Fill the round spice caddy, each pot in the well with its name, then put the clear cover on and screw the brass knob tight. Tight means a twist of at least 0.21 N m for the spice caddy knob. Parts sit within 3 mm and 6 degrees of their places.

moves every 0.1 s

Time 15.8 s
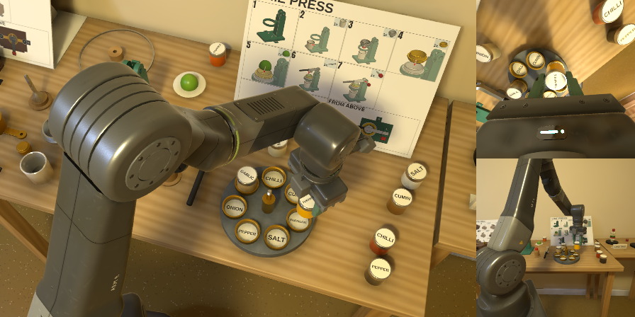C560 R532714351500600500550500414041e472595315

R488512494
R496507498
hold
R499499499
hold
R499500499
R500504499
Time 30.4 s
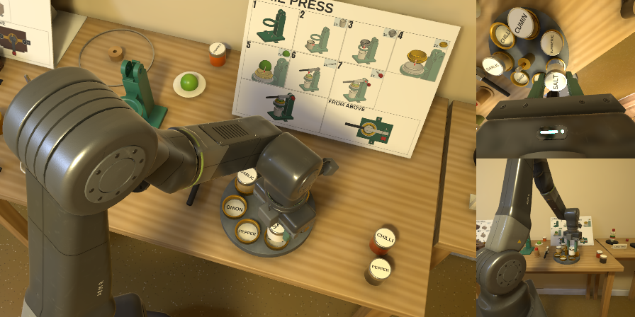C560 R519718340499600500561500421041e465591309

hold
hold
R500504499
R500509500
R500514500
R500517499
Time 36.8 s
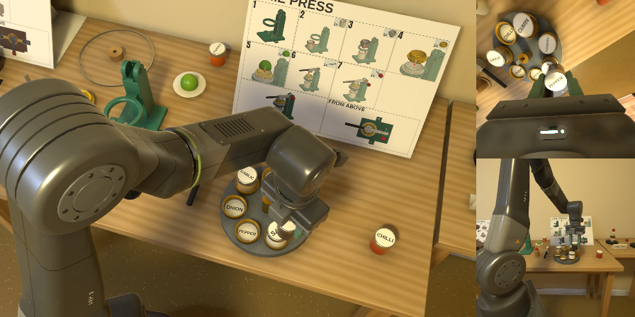C560 R520708339500600500568500427041e462588304

R452501515500497501500
R460512512
R472521509501499500500
R486522505501499500500
R494516501
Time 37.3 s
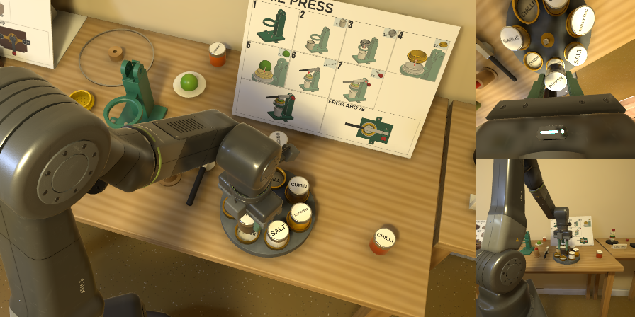C560 R504715344500600500570500429041e456587307

R498508499
hold
hold
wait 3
R501500499
hold
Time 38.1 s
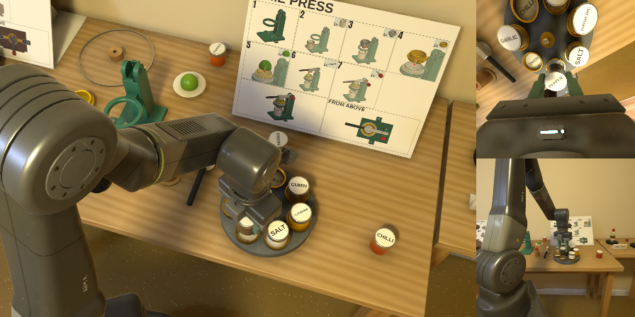C560 R504718344500600500571500429041e457588308

hold
hold
R499503499
R499509499
R499514499
R500517500
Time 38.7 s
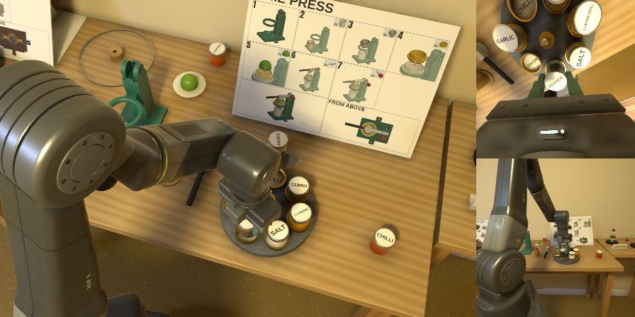C560 R504721344500600500571500429041e459589311

R500515499
R499511499500500500514
R499506499500500500508
hold
hold
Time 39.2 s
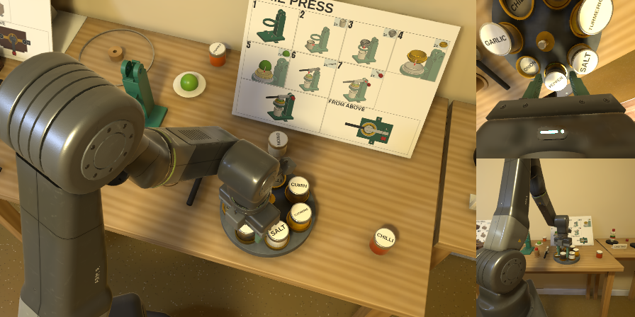C560 R504727344500600500571500429054e462591315

hold
hold
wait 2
R500493499
R501486499
R504479499500499500500
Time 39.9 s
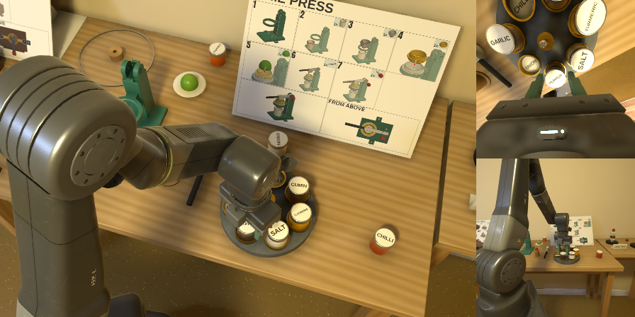C560 R505723344500600500571500429049e460590312

R509476498500499500511
R524478497500498500500
R538483495500496500500
R547487494500495500500
R550490493500495500500
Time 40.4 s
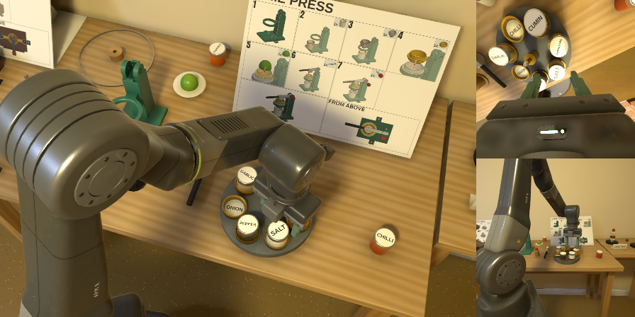C560 R522713342500600500575500434060e464590308

R551493494500494500500
R551497494500493500500
R551503495500493499500
R550508496500494499500
R550511497500494499500
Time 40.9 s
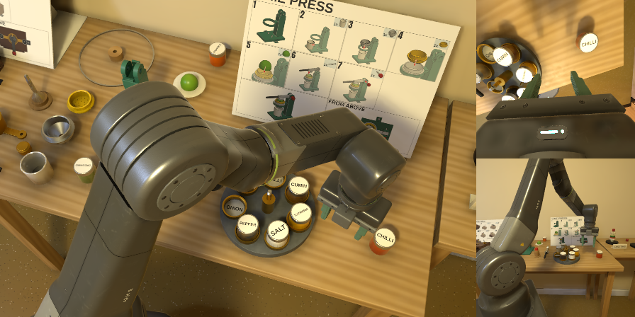C560 R548714340499600500582501443060e481598311

R549512497500494500500
R545513497500495500500
R539513497500497499500
R526512498500498499500
R514510499
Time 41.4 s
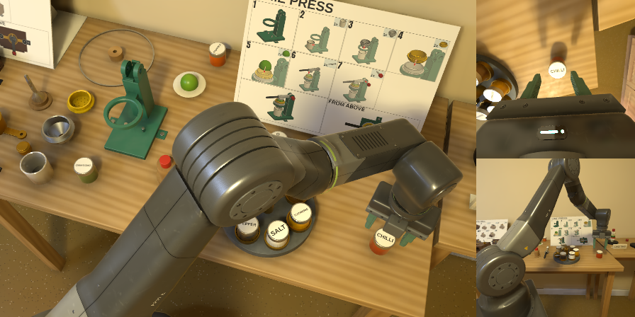C560 R571722339499600500586501450060e498611315

R505505499500499499500
hold
hold
hold
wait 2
R499503499
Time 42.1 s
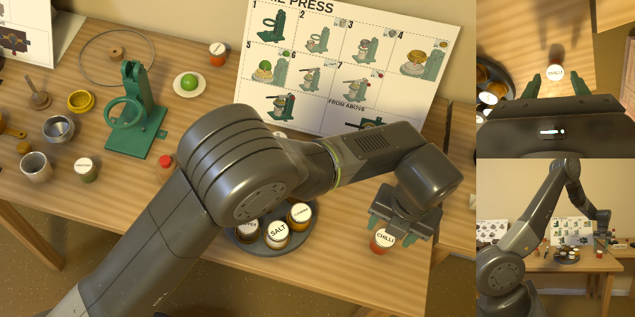C560 R572722339500600500587500450060e499612315

R499509500
R499516500
R499520499500500500469
R499518499
R499512499
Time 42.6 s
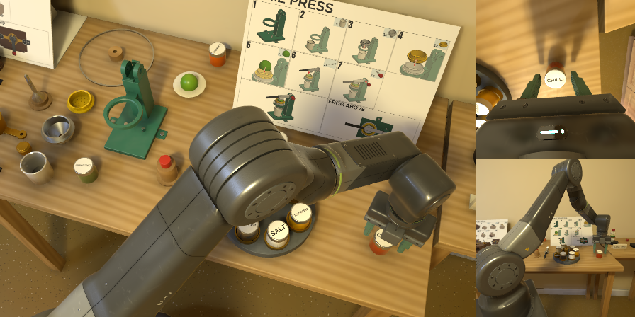C560 R572731339499600500587500450060e502616317

R499505500
hold
hold
R499499499
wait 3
R499493499
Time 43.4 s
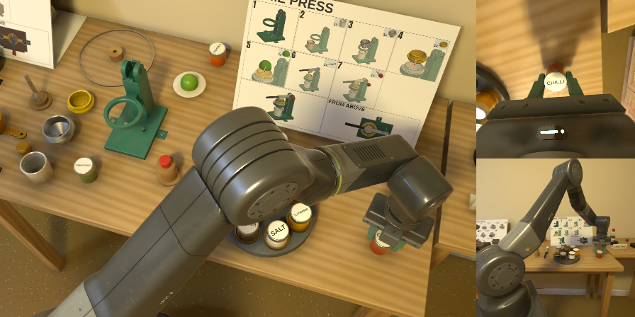C560 R572732339500600500587500450041e502616317

R498486500
R491479505
R482476511500498500500
R471475518500497500500
R464476523500496500500
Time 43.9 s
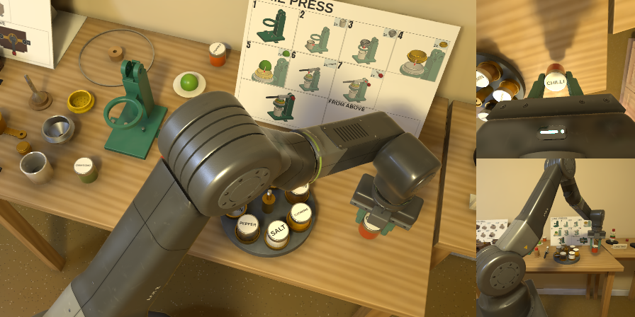C560 R564722343500600500588500452041e494609317

R460478525500495500500
R460479525500494500500
R460479525500493501500
R460480525500494501500
R459482526501494500500
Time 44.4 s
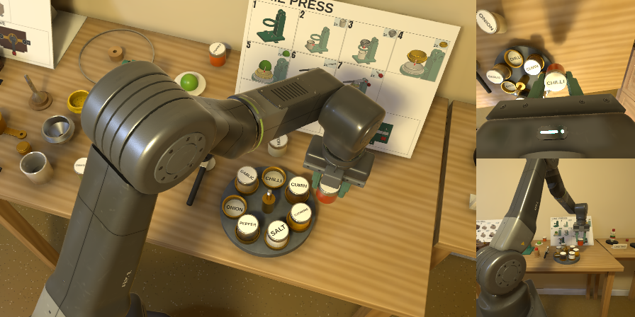C560 R543711357500600499593500462041e477599319

R458486526501494500500
R458494527500494501500
R460503527500494501500
R467514522500496500500
R477521515500497500500
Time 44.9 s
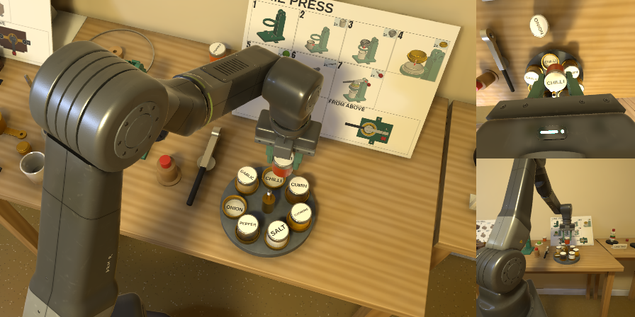C560 R520712373500600499596500472041e466597323

R488521507
R495516502501499500500
R498507500
R499501499
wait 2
R500504499
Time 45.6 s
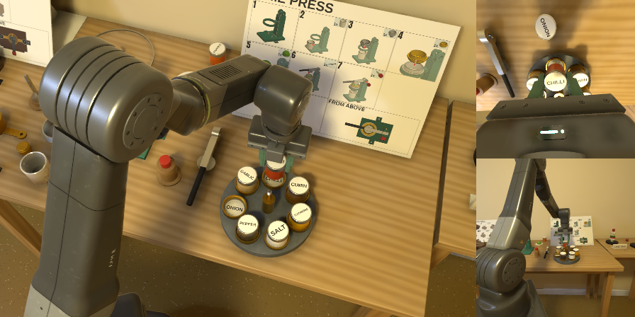C560 R518718374500600500597500474041e467599327

R499509499
R499514499
R500517499
R500515498
R499511498500500500514
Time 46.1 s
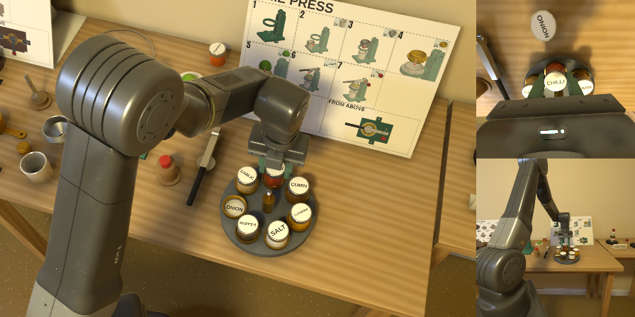C560 R519726374500600500597500474041e469602330

R499505499500500500508
hold
hold
hold
hold
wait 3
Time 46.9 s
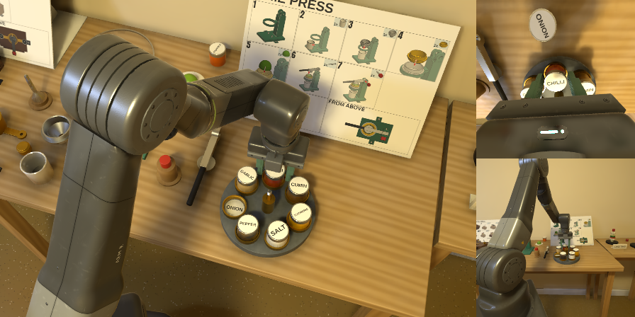C560 R518727374500600500597500474049e470603331

R500493499
R500485499
R500476502501498500500
R500472507500496500511
R502479520500492500500
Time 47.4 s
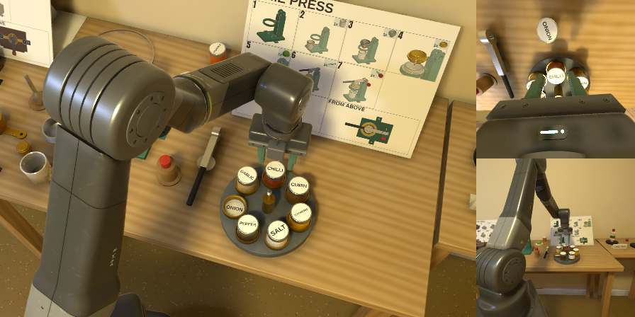C560 R519717377500600500598500478049e467600328

R505491534500488500500
R506506539500486500500
R505516537500487500500
R503516526500491500500
R502510515501495500500
